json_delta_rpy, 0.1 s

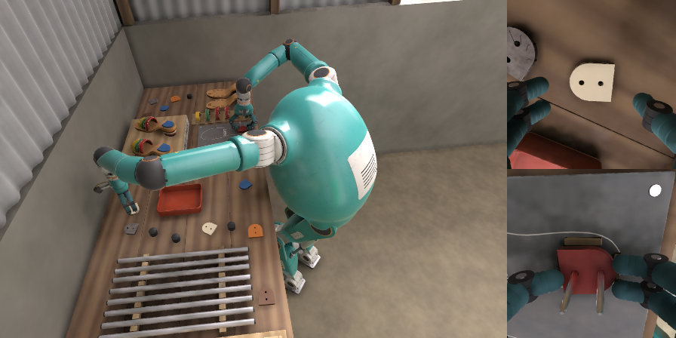R 429 -126 24, 4 8 -100, -74 -67 -8, 38, tips 0 -31 131, 12 24 131, -12 24 130. L 506 515 54, -2 1 -100, 91 -41 -2, 74, tips 0 46 146, 12 -45 147, -12 -45 146. Base. Camera -348 818 956, 43 -56 -71, -82 -58 -4

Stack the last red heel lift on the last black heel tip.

{"right": {"grip": 0.19, "thumb": {"thumb_x": 0.0, "thumb_y": -1.4, "thumb_z": 0.3}, "index": {"index_x": 0.0, "index_y": 1.9, "index_z": 0.8}, "middle": {"middle_x": 0.0, "middle_y": 1.8, "middle_z": 0.9}}, "left": {"position": {"x": 1.0, "y": -0.5, "z": -8.8}, "rotation": {"roll": -0.4, "pitch": -0.9, "yaw": 0.0}, "grip": 0.55, "thumb": {"thumb_x": 0.0, "thumb_y": -4.3, "thumb_z": -3.0}, "index": {"index_x": 0.0, "index_y": 3.6, "index_z": -2.9}, "middle": {"middle_x": 0.0, "middle_y": 3.8, "middle_z": -4.1}}}
